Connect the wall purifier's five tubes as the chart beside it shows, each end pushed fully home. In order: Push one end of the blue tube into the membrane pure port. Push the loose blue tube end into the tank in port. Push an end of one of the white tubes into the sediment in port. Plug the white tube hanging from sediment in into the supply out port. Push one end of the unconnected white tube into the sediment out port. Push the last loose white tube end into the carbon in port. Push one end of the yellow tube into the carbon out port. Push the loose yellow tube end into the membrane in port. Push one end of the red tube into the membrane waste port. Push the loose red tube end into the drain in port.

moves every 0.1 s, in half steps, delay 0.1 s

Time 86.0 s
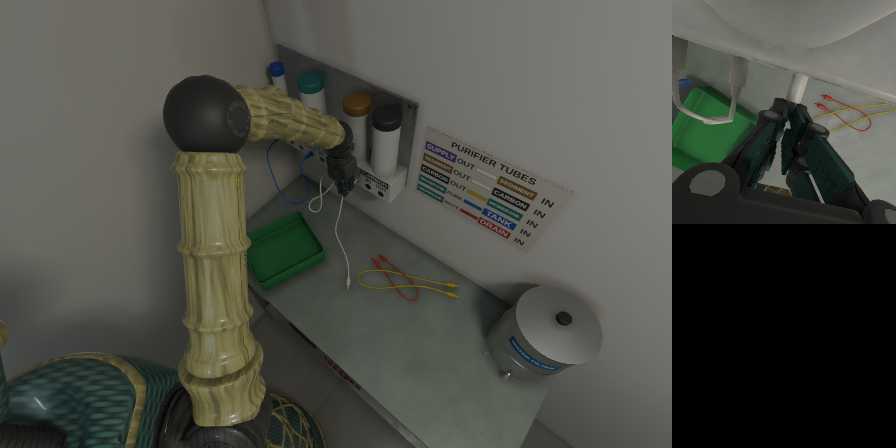C555 R494709434506600506574500433007e449571350

hold
R498500501
R498500501500500500523
R501500502
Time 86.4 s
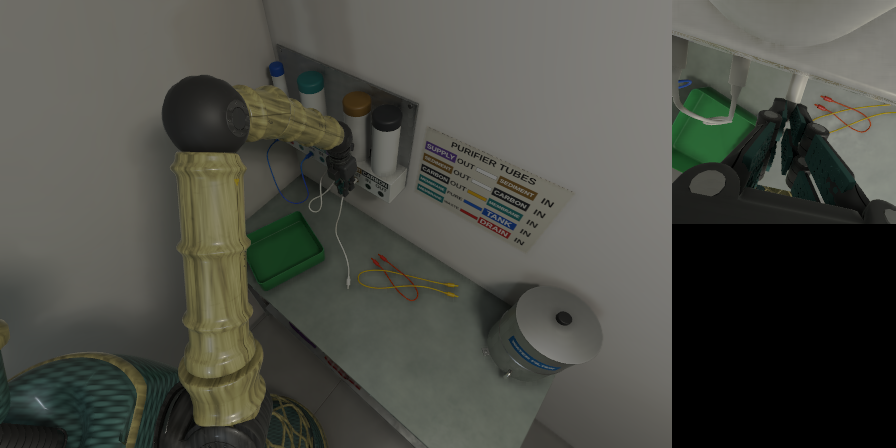C555 R494709434506600506574500433008e449571350

R498496501
R496486495
R489470485500502500500
R482454475500508500500
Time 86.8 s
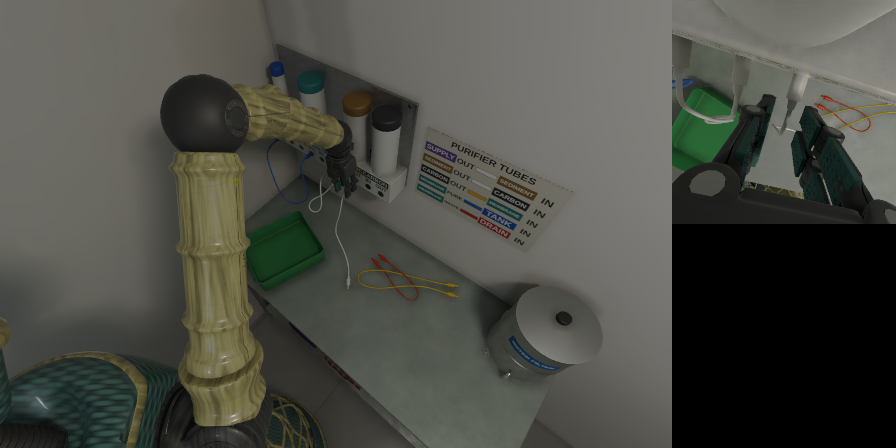C555 R494706433506600506574500433030e448569348

R480454469500518500500
R485472472499528503500
R492492477497534503500
R499502478497538503500
